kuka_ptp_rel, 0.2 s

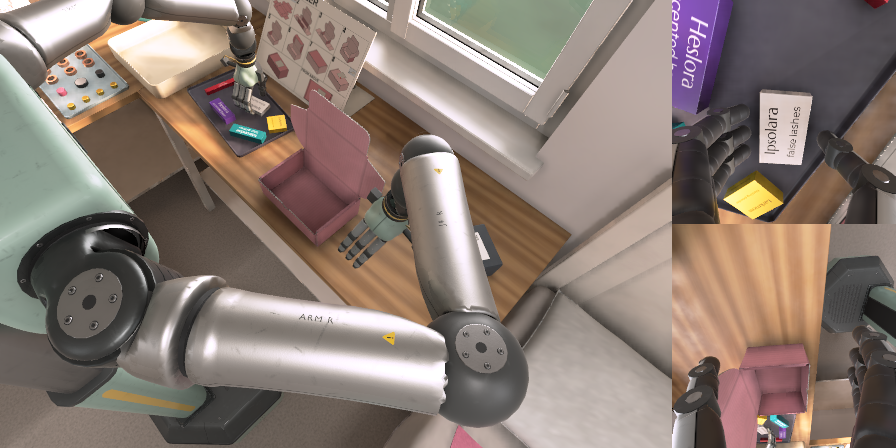R joints 102 58 -109 111 -71 11 -37, 483 -263 980, -2 21 -98, -100 0 2, 126, tips 0 -76 145, 23 74 147, 0 74 147, -23 74 147. L joints 81 34 -114 48 -63 13 -56, 636 397 813, 0 0 -100, 96 26 0, 67, tips 0 43 145, 23 -42 147, 0 -41 147, -23 -42 147. Torso joints 785. Base. Camera 148 -462 1696, 36 33 -87, 72 -69 3

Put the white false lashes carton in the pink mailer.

R: PTP_REL {A1 -0.02, A2 -0.07, A3 0.00, A4 -0.08, A5 0.00, A6 0.02, A7 0.00}
L: PTP_REL {A1 -1.41, A2 -0.99, A3 -0.31, A4 -2.02, A5 1.13, A6 0.53, A7 -0.46}
L: GRIP(67.0)
